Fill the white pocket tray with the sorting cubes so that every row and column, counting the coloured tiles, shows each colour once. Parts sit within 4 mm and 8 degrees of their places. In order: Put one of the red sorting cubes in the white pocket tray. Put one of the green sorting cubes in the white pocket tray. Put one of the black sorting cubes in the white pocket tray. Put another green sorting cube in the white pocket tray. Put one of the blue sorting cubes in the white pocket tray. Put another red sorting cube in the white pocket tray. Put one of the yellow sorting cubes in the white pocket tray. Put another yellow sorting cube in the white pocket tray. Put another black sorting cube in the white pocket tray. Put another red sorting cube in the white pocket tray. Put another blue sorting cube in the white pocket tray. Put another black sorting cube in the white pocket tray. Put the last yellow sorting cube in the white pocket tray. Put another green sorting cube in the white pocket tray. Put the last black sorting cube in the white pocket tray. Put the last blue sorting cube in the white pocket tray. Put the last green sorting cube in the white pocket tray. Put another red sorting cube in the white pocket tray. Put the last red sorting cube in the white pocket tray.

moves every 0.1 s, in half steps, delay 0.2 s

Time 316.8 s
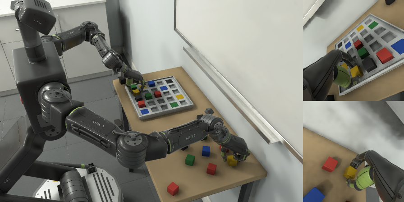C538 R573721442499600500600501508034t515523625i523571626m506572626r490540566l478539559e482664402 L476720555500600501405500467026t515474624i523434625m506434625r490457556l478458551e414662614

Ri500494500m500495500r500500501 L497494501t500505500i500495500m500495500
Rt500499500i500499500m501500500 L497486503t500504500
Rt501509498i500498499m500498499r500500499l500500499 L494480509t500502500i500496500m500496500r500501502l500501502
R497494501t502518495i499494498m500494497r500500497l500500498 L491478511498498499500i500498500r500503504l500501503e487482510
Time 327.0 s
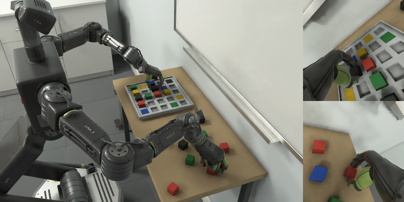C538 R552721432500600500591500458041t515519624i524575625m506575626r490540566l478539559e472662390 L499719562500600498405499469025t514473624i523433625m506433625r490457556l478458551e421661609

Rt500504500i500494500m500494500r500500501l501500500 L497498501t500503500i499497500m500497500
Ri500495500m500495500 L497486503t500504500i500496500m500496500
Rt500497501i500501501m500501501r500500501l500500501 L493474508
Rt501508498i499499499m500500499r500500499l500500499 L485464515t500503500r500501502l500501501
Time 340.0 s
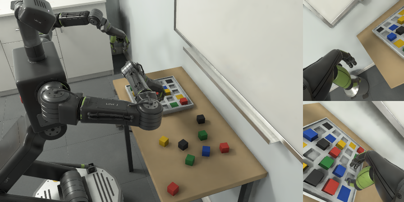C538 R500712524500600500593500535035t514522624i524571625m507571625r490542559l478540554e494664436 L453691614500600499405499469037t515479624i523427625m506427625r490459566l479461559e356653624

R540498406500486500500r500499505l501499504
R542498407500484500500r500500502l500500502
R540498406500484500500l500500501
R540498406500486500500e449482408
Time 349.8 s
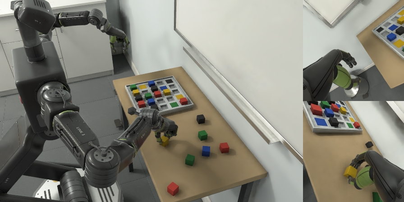C538 R508721470499600499560501580025t515529623i524569625m506569625r490540563l479539557e463659382 L453691614500600499405500469037t515479624i523427625m506427625r490459566l479461559e356652624

R500460515500504500500i499490497r500500497l500500498
R501448539500510500500l500500498
R502446564500518500500r499500497l500501498e554490543
R504458586500526500500e572492566
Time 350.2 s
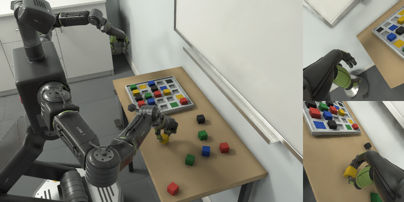C538 R508716472499600499562501578025t515528624i524568625m507568625r491540560l479539554e466658384 L453690613500600499405500469037t515479624i523427625m506427625r490459566l479461559e356652624

R505472599500530500500
R506486606500530500500r500501499l500501499
R506494606500530500500
R506498608501530498500
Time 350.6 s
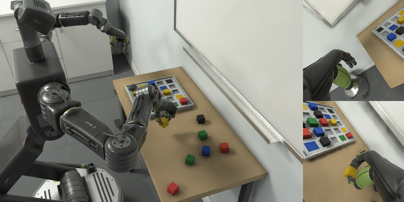C538 R509708491499600499576501565025t515528624i524568625m507568625r490540558l479540552e482658402 L453691614500600499405499468037t515479624i523427625m506427625r490459566l479461559e356653624

R504500606501530498500r500501499l500501499
R504506597501532498500e537506621
R503512583501530498500e523506607
R501516561501524498500r500501499e512506581
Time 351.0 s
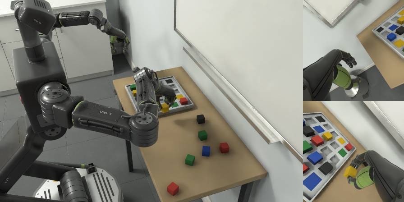C538 R510708515499600499589501546025t515528624i524568625m507568625r490542557l478542551e494660429 L453691614500600499405499469037t515479624i523427625m506427625r490459566l479461559e356653624

R501518539500516500500e505508556
R501510518500508500500e501510529
R498502504e500506511
hold
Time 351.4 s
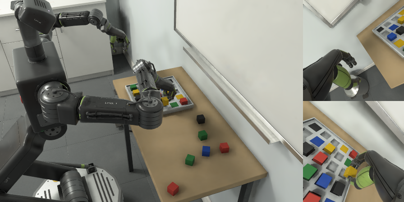C538 R510712527499600499595501531025t515528624i524568625m507568625r490542556l478542551e495662442 L453691614500600499405499469037t515479624i523427625m506427625r490459566l479461559e356652624

hold
hold
hold
R500506496504500500500
R500514496508498501500
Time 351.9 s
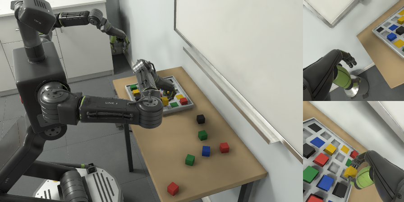C538 R510712527499600499595501531025t515528624i524568625m507568625r490543556l478542551e495662442 L453691614500600499405499469037t515479624i523427625m506427625r490459566l479461559e356653624

R500518496
R499518497504500502500
R498522499
R499522497
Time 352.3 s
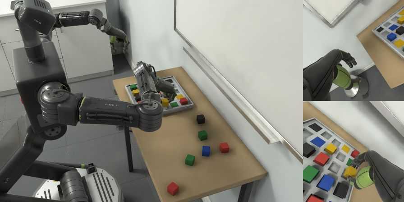C538 R510715527499600503595500531025t515528624i524568625m507568625r490543556l478542551e495665440 L453691614500600499405499469037t515479624i523427625m506427625r490459566l479461559e356653624

R499512497
R499502497
hold
hold
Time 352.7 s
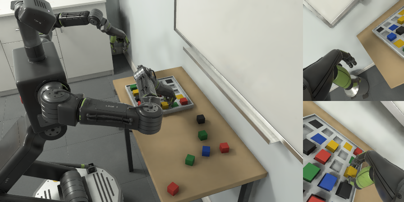C538 R510719527498600503595500531025t515528624i524568625m507568625r490543556l478542551e494667440 L453691614500600499405499469037t515479624i523427625m506427625r490459566l479461559e356653624

Rt501514496i499493498m500493497
R501500498t500505499i500497499m500498499
Rt500499500i500501500m500501500
R500496496t500497500i500503500m500503500
R502480486
R506466470500502500500
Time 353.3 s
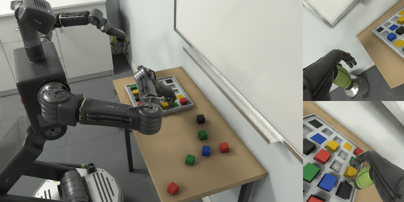C538 R510719527498600503595500531029t515526624i524570625m507570625r490543556l478542551e494667440 L453691614500600499405499469037t515479624i523427625m506427625r490459566l479461559e356653624

R512462444500510500500t500498500r500499502l500499501e497474454
R517468422500516500500t500498500r500497503l501497503
R523478406498522499500t500498500r500498506l500499504
R526488394497526501500r500499504l500499503
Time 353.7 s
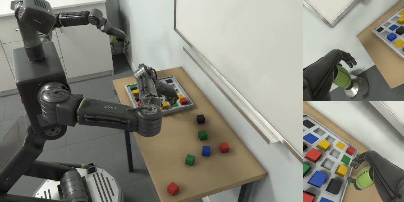C538 R513712516499600504597500525033t515524624i524571625m507571625r490541558l478541552e494662430 L453691614500600499405500469037t515479624i523427625m506427625r490459566l479461559e356652624

R527496392497528501500t500498501r500500503l501499506
R527498392498528499500r500500502e471492423
R527498392500526500500r500500502e466490425
R528498390499526502500r500500502e462490428
